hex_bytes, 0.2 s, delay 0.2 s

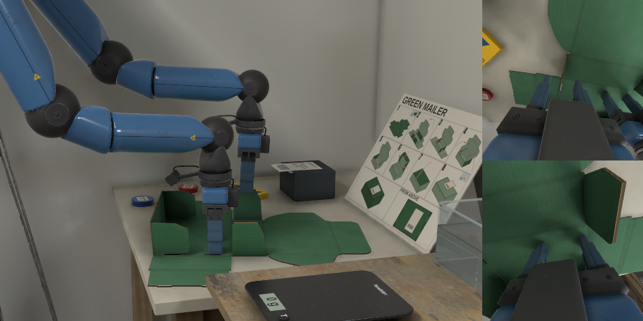R -50 514 1435, 0 100 0, 1 0 -100, 66. L 13 444 1622, -5 100 0, 1 0 -100, 46. Base. Camera 1379, 0 23 97, 100 0 0

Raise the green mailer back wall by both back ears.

8008008008008008004B1804806860800800800EEF800800800
